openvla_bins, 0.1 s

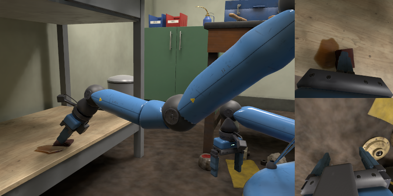R 289 265 918, -1 98 19, 93 -6 35, 94. L -310 149 911, -62 70 34, 31 -18 93, 0. Camera 590, 1 -98 -19

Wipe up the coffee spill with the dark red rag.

128 128 128 128 128 128 255 127 129 124 130 126 127 4
